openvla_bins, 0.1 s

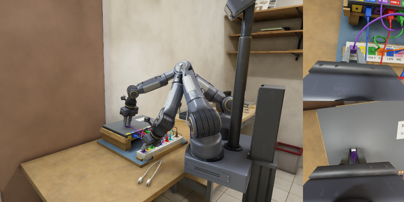R -158 147 1234, -21 90 37, 69 -14 71, 23. L -36 253 1041, -46 68 57, 68 -14 72, 19. Base. Camera 543, 2 -98 -21

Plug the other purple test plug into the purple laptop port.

131 130 126 128 128 128 78 128 128 128 128 128 128 0 128 128 128
